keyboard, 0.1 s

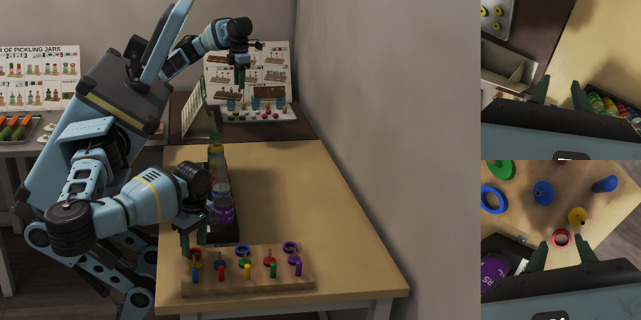R -115 807 1063, -1 100 0, -62 -1 -79, 53. L 1 601 1788, 0 100 -1, 33 -1 -94, 42. Base. Camera 861, 0 46 89, 100 -1 0

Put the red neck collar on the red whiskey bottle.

R> f4
